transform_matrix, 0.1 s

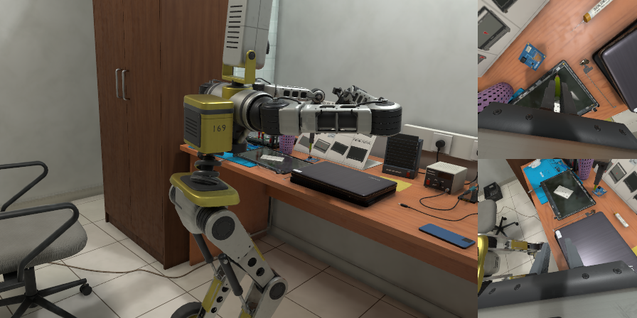R 379 -54 997, 0 71 -71, 100 0 0, 30. L 584 238 871, -1 3 -100, -64 -77 -1, 10. Base. Camera -632 -1185 1320, 48 83 -29, 87 -49 4
right matrix: 0.000 1.000 -0.004 0.379 0.707 0.003 0.707 -0.054 0.707 -0.003 -0.707 0.997; gripper: 0.030
left matrix: 0.770 -0.638 -0.013 0.584 -0.638 -0.770 0.026 0.238 -0.026 -0.011 -1.000 0.871; gripper: 0.010
base: 0.000 0.000 0.000

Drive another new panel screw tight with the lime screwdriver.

left matrix: 0.741 -0.671 -0.012 0.572 -0.671 -0.741 0.026 0.235 -0.026 -0.011 -1.000 0.876; gripper: 0.000
